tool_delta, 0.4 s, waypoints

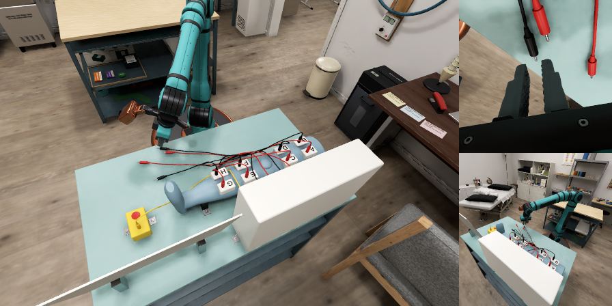R -224 748 627, -32 95 2, -4 1 -100, 15. Base. Camera 1651, 5 79 61, 100 -7 0

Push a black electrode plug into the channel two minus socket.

R519498533500478500500 B500500500
